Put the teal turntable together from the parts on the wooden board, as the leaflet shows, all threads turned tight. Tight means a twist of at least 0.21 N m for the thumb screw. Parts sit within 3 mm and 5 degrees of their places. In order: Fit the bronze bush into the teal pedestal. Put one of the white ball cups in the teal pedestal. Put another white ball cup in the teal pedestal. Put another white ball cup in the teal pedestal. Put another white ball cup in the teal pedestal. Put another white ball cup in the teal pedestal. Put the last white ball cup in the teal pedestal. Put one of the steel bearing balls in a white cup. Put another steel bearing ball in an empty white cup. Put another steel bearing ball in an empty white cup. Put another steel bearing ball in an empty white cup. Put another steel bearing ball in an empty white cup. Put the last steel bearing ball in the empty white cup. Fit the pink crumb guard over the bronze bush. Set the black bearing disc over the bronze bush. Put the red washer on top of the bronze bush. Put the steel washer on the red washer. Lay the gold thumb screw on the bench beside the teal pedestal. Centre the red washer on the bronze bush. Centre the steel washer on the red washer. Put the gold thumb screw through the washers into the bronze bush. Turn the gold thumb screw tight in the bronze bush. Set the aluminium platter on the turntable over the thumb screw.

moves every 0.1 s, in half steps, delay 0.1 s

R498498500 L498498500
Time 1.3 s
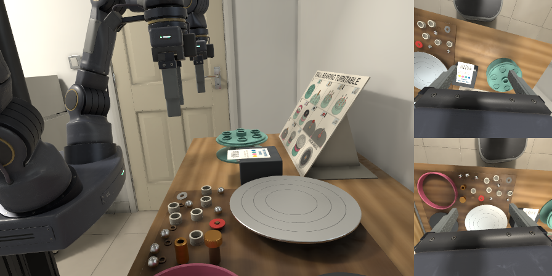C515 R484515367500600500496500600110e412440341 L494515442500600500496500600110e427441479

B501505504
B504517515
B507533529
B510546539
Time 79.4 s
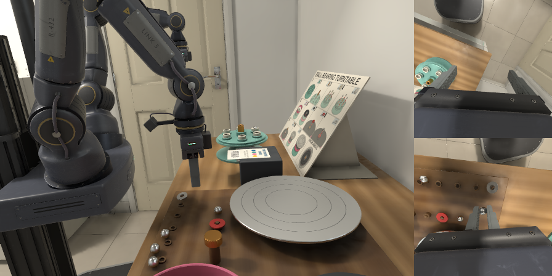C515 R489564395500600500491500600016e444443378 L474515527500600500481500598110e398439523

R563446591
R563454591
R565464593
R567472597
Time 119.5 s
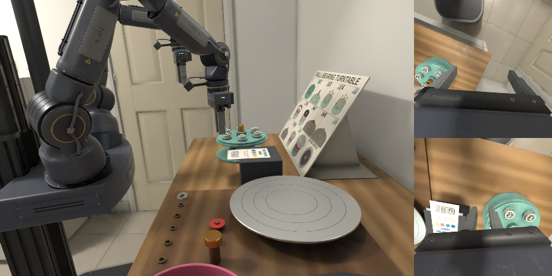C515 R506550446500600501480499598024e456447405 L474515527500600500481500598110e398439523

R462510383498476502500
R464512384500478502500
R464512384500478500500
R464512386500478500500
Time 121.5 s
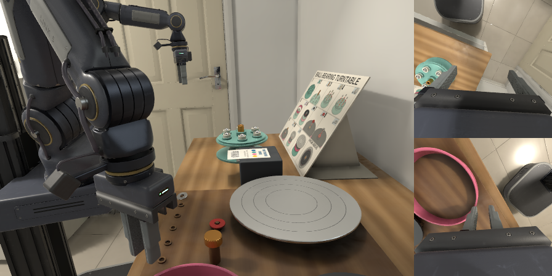C515 R470563329500600501416499555024e434445363 L474515527500600500481500598110e398439523

R492512480
R496504494
hold
hold
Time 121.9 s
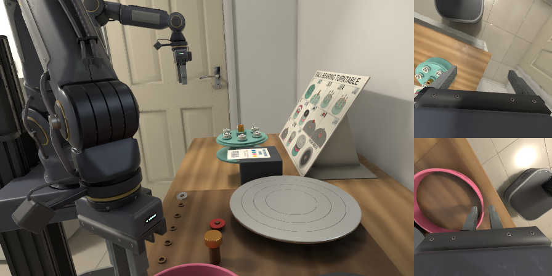C515 R468566322500600500416499554024e437447360 L474515527500600500481500598110e398439523

hold
hold
R498498504
hold
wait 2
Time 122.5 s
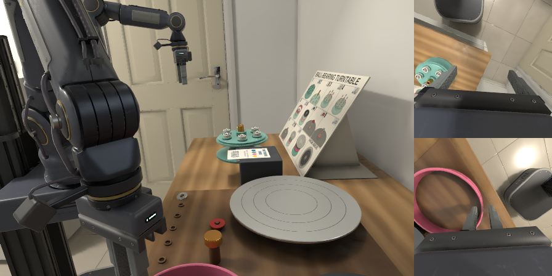C515 R468566323500600500416500554024e437447361 L474515527500600500481500598110e398439523

R500512502
R500528502
R500536500
R498532500
R500518500500498498500
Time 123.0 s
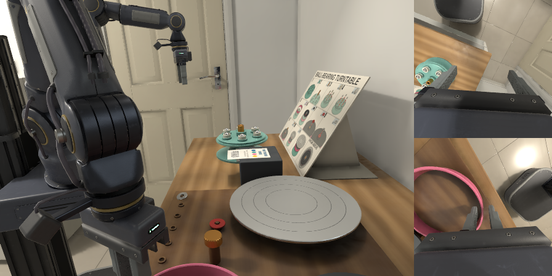C515 R468571323499600500416499554024e440449359 L474515527500600500481500598110e398439523

hold
hold
R498498500500500500476
hold
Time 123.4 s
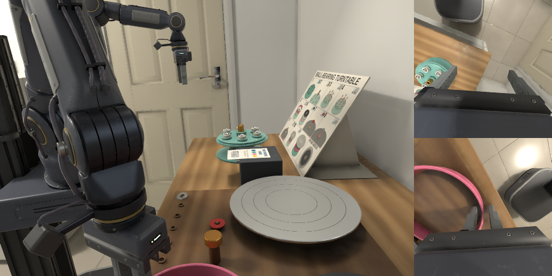C515 R468573323500600500416500554024e441450357 L474515527500600500481500598110e398439523

hold
hold
hold
hold
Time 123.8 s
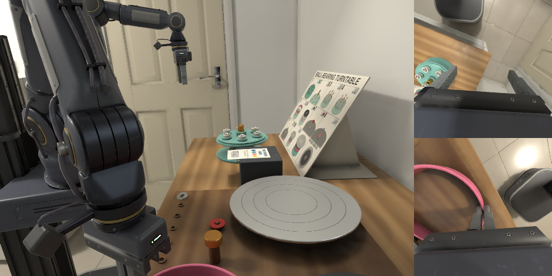C515 R468573323500600500416500553004e441450357 L474515527500600500481500598110e398439523

R498496500
R498482500
R498464502
R502436516
R506418534500498500500
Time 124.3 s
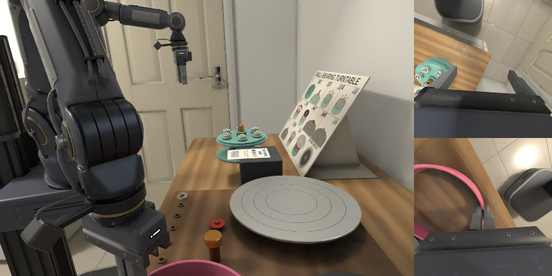C515 R468569323500600501416499554004e437447360 L475515527500600500481500598110e398439523

R513430566500494500500
R521458592500490500500
R525478608500488500500
R525482610500488498500
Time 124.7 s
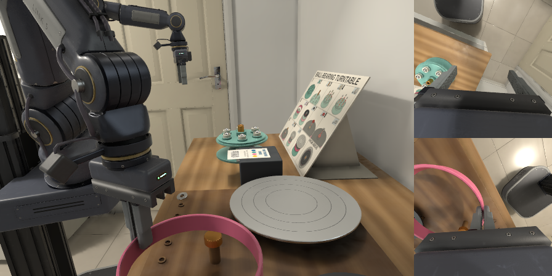C515 R471557335500600500414499550004e428442366 L474515527500600500481500598110e398439523

R525484610500490498500
R525484610500490500500
R525484612502488500500
R525484612502488500500
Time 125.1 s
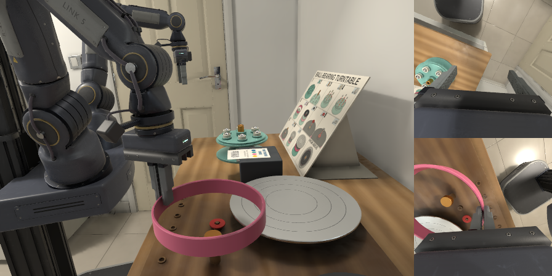C515 R476554357500600499410500543004e422440368 L474515527500600500481500598110e398439523

R525484612502490498500
R525486612500490500500
R525486610502488500500
R525484612502488500500
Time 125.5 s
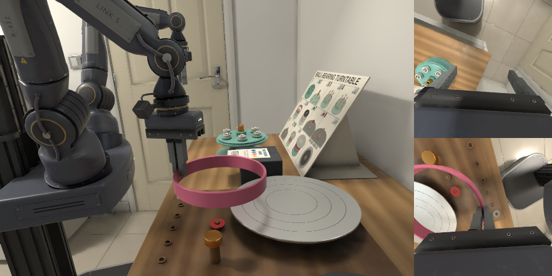C515 R482551380500600500407500536004e425440369 L474515527500600500481500598110e398439523

R525484612502488498500
R525484610500490498500
R525484610500490498500
R525484612500490500500
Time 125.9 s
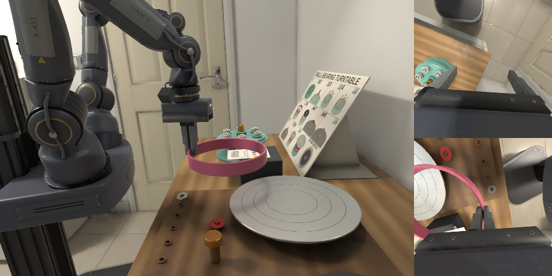C515 R487548403500600500404500528004e434441373 L474515527500600500481500598110e398439523

R525484610502488500500
R527484612502488500500e553508557
R525484610502488498500
R525486608500490498500
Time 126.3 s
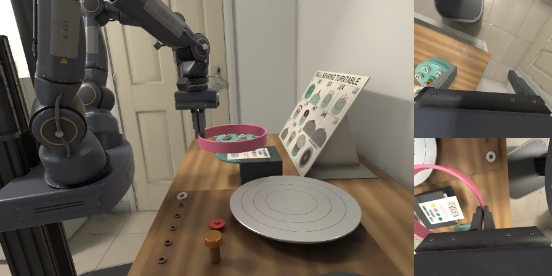C515 R492545427499600500402499520004e445442382 L474515527500600500481500598110e398439523

R525488610500490498500
R525494608500490500500
R525500610502488500500
R525506610502488498500
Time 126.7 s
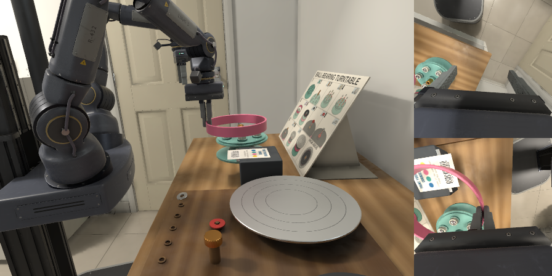C515 R497543449500600500401500513004e455446396 L474515527500600500481500598110e398439523

R525514606502492498500
R521520596500496498500
R515526566
R508526536
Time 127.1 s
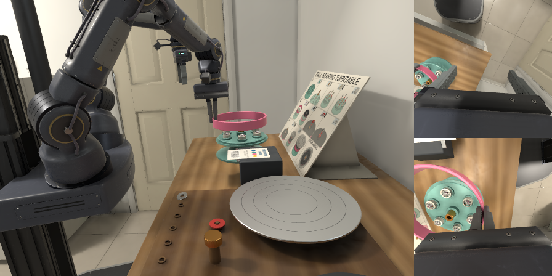C515 R503546471499600500400499507004e464454412 L474515527500600500481500598110e398439523

R504518512
hold
hold
hold
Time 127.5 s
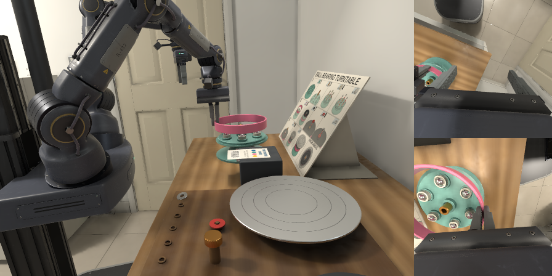C515 R504550477500600500400500507004e466457417 L474515527500600500481500598110e398439523

hold
hold
R500498494
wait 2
R498498498
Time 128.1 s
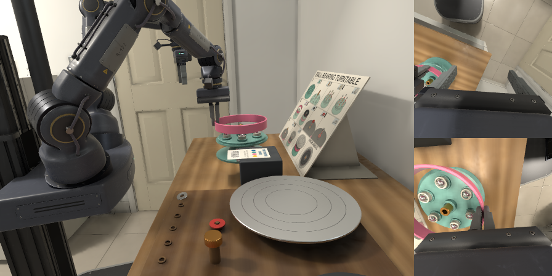C515 R504550476500600500400500507004e466456417 L474515527500600500481500598110e398439523

hold
R498500498
R498510500
R498524500
R498534502
R498536502
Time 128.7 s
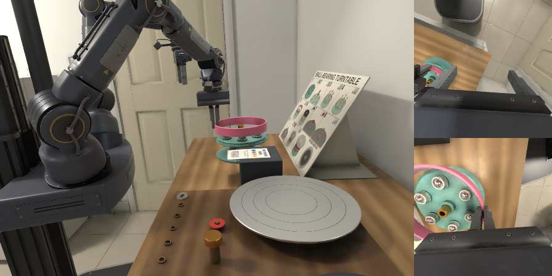C515 R504553476500600500400500507004e467457417 L474515527500600500481500598110e398439523

R500530500
R500524498502500500512
R498514498
hold
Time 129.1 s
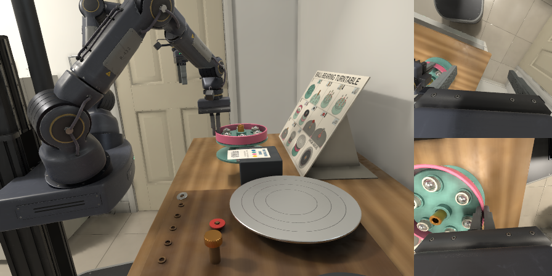C515 R504560476500600500400500507004e469460419 L474515527500600500481500598110e398439523

hold
hold
hold
R498496498
R498482498
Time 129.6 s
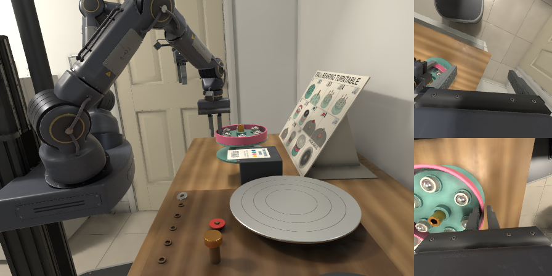C515 R504560477500600500400500507016e469460419 L474515527500600500481500598110e398439523

R500466494500500500540
R506450468500502500540
R511448436500508500540
R515464408500516500540
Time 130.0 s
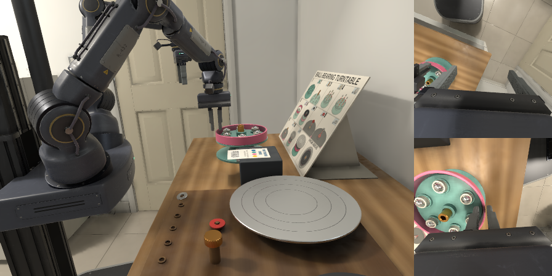C515 R505553473500600500400500508020e467457416 L474515528500600500481500598110e398439523

R519484392500522500533
R522498384500528500500
R520500386498530500500
R520502386498530500500
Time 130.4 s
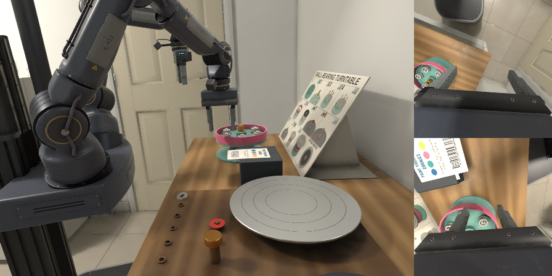C515 R509550451500600501403500525060e464452402 L474515527500600500481500598110e398439523

R520504386500528500500
R520508386500528500500
R520510384500530500500
R519510388500530500500
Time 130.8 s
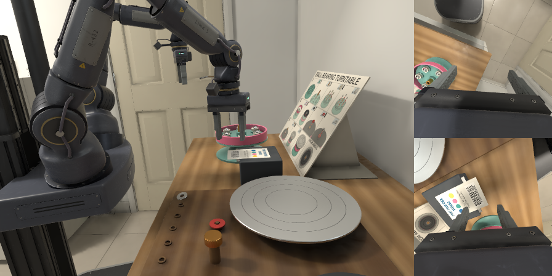C515 R513551428500600500410500544060e460449391 L474515527500600500481500598110e398439523

R521510388500530500500
R522510384498530500500
R522510384498530500500
R520510386500528500500
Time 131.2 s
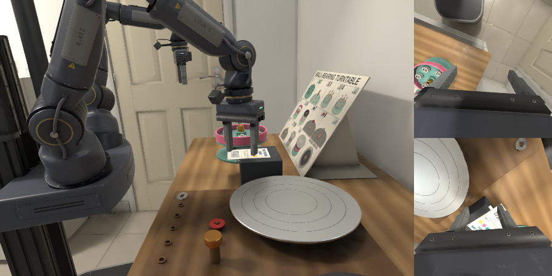C515 R519554402500600500423500564060e458450381 L474515527500600500481500598110e398439523

R522510386500530500500
R522508386500530500500
R520510386500530500500
R519510388500528500500
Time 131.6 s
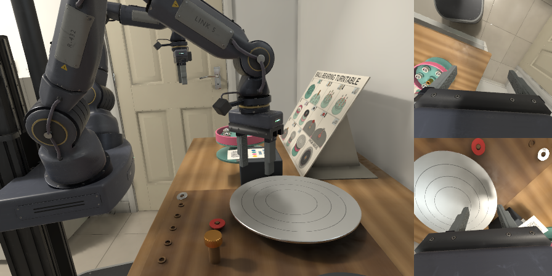C515 R523556379500600501438499579060e459452374 L474515527500600500481500598110e398439523

R520512386498530500500
R519510388498530500500
R520510386498530498500
R521510388500528498500
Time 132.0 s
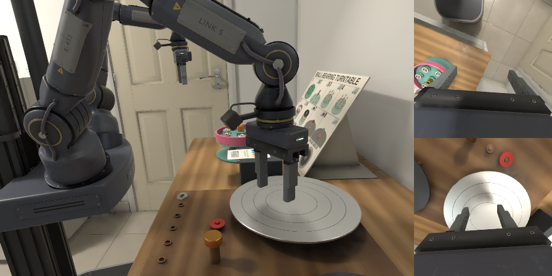C515 R527558358499600500454499589060e462456370 L474515527500600500481500598110e398439523

R522512386500530500500
R519512388500530500500
R519510390498528500500
R520510386498528498500
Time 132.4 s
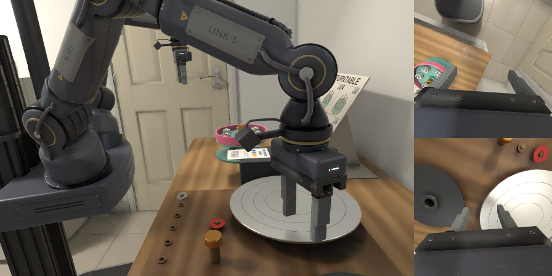C515 R532561332499600500476499597060e469467361 L474515527500600500481500598110e398439523

R521510388500526498500
R519512390500520500500
R519514398500512500500
R513518426
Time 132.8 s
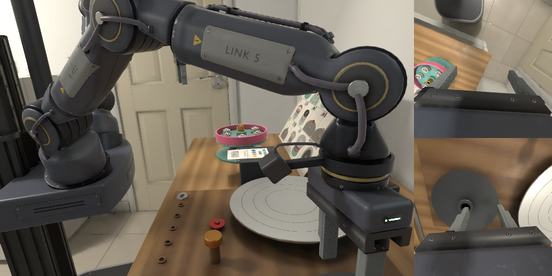C515 R537564310499600501490499600060e475483351 L474515527500600500481500598110e398439523

R509516456498502498500
R504508482
R500502494
hold
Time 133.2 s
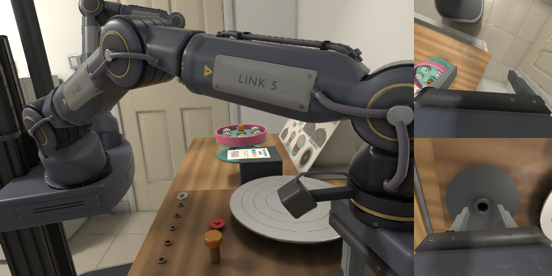C515 R538567304500600501491499600060e476490349 L474515527500600500481500598110e398439523

hold
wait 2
R498496504
hold
R498496504
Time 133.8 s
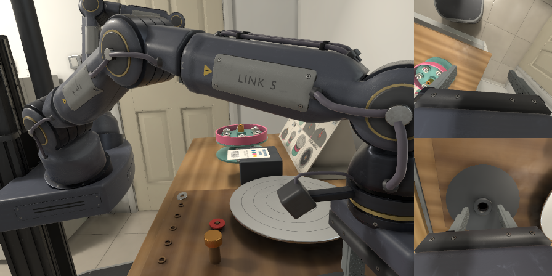C515 R538566304500600500491500600060e476490349 L474515527500600500481500598110e398439523

R498496502
hold
hold
R498508500
R498518500
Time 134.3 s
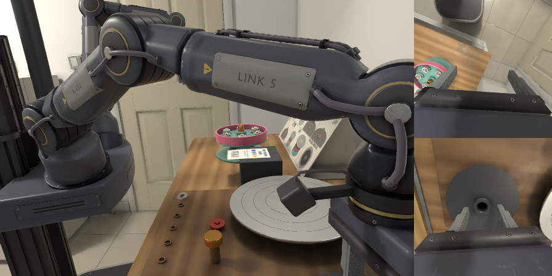C515 R538566304500600500491500600060e476490349 L474515527500600500481500598110e398439523

R496524500
R498520500
R498512500
hold
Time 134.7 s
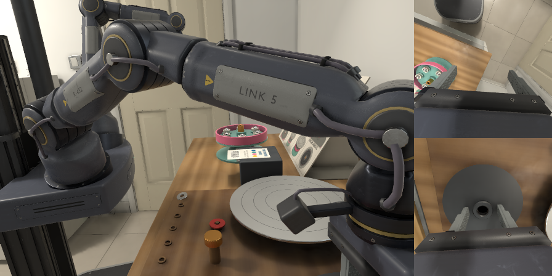C515 R538571304500600500491500600060e477492348 L474515527500600500481500598110e398439523

hold
R498496502500500500460
R498498502500500500460
R498498502500500500460
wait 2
R498496500500500500460
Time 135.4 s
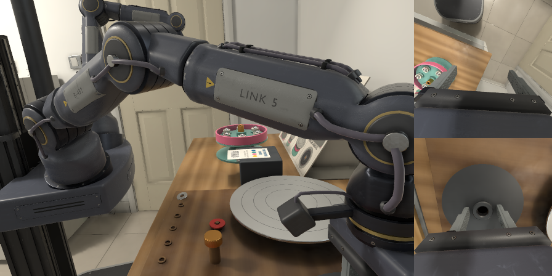C515 R538571304500600500491500600050e477492348 L474515527500600500481500598110e398439523

R498496500500500500490
R498496500500500500490
R498494502500500498490
R498480506
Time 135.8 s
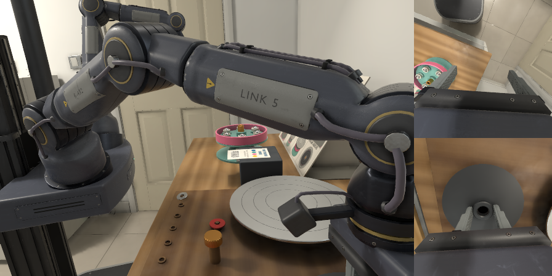C515 R538571304500600500491500600043e477492348 L475515527500600500481500598110e398439523

R496464514
R495454546
R493452582
R491460606
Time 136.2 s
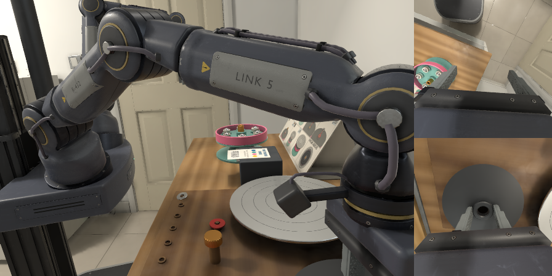C515 R538566308500600500491500600043e475486350 L475515527500600500481500598110e398439523

R490470618
R488478616
R490478620
R490478618
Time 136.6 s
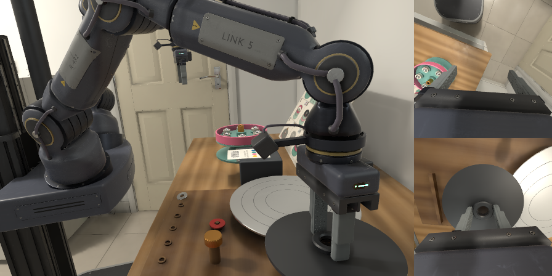C515 R536560330501600500491500600043e471469361 L474515527500600500481500598110e398439523

R490478620
R490478620
R490478616
R490478618
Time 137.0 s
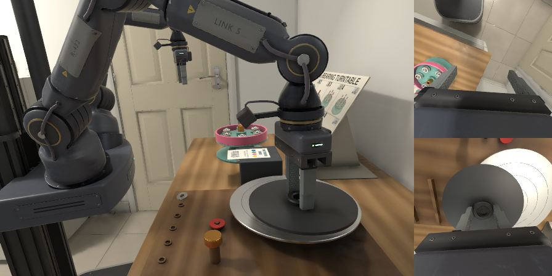C515 R534556354501600500491500600043e467460370 L474515527500600500481500598110e398439523

R490478616
R490480616
R490482616
R488482618
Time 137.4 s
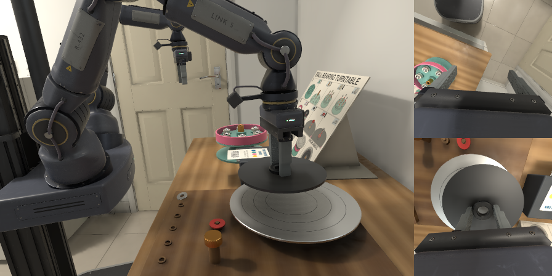C515 R533552378501600500491500600043e464454379 L474515527500600500481500598110e398439523

R490482620
R490482618
R490482618
R490484616
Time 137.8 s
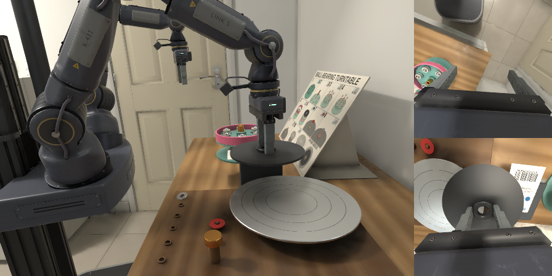C515 R531549402500600500491500600043e464452388 L474515527500600500481500598110e398439523

R490484616
R490484616
R490484614
R490484616
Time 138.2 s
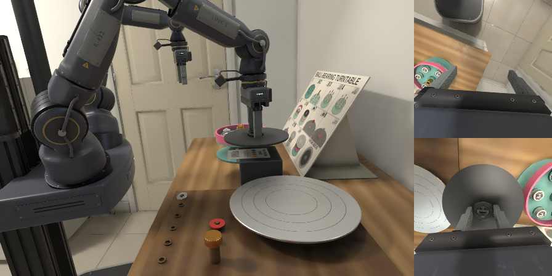C515 R529546426500600500491500600043e464452399 L474515527500600500481500598110e398439523

R490486620
R490492618
R490496616
R491500612
